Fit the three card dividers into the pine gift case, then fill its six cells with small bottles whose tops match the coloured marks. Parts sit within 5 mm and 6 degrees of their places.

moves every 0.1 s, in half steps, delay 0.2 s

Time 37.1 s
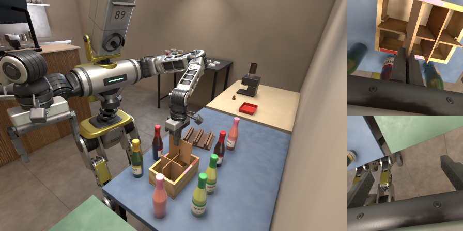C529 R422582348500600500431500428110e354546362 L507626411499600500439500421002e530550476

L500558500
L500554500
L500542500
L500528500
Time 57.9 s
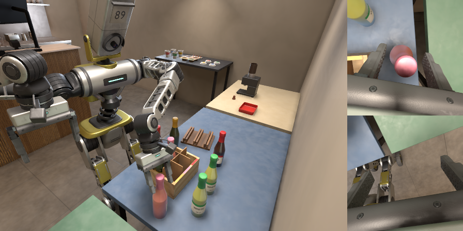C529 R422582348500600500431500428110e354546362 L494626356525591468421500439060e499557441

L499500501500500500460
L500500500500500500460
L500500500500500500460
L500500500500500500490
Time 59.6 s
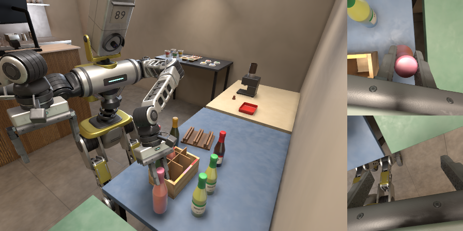C529 R422582348500600500431500428110e354546362 L494620356525591468421500439027e500552442

L528418555
L537438571
L543454583
L547472592
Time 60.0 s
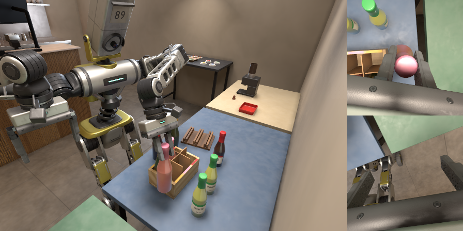C529 R422582348500600500431500427110e354546362 L497600363525591468421500439027e505540451

L549484594
L546492588
L538498576
L527504553
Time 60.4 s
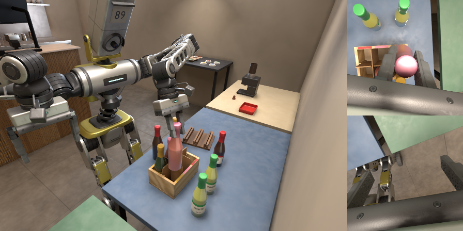C529 R422582348500600500431500427110e354546362 L507591383525591468421500439027e517532468

L515508531e511496529
L506506511
hold
hold
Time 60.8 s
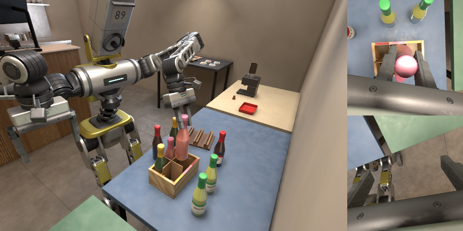C529 R422582348500600500431500428110e354546362 L514592395525591468421500439027e523532480

hold
L500508500
L500516500
L501524501
L499530501
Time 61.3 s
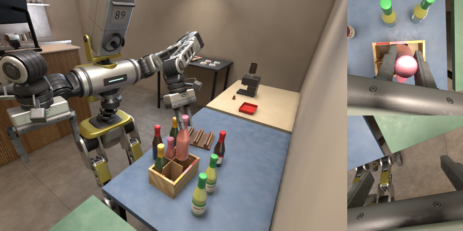C529 R422582348500600500431500428110e354546362 L514593395525591468421500439027e523532480

L499536501
L497540503
L499544501
L499550501
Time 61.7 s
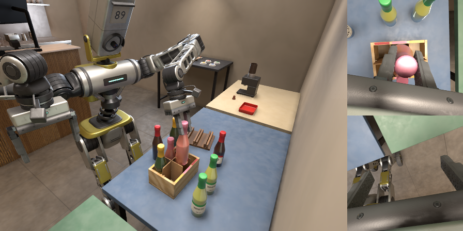C529 R422582348500600500431500427110e354546362 L514600395525591468421500439027e524534479

L500556500
L499564501
L499564501e502524483
L499556501e501520484
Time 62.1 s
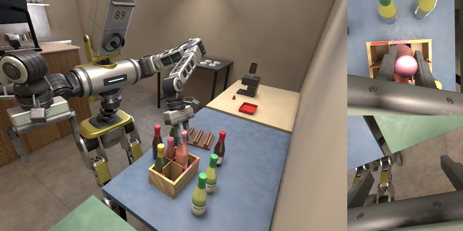C529 R422582348500600500431500427110e354546362 L514609395525591468421500439027e526539477

L499538501
L499522501
hold
L499500501
